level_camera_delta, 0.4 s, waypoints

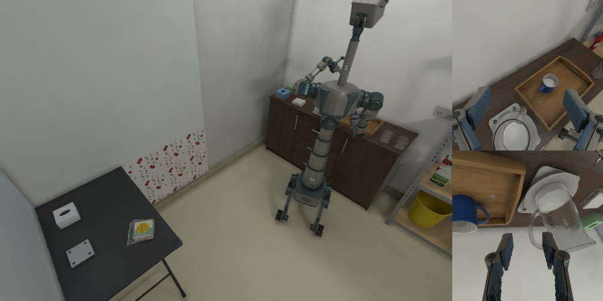R 1023 1079 1929, 11 76 64, -90 -20 39, 42. L 1031 877 2087, 82 57 6, 7 1 -100, 96. Base. Camera 1310, -1 64 77, 100 2 0

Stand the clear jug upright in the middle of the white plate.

done
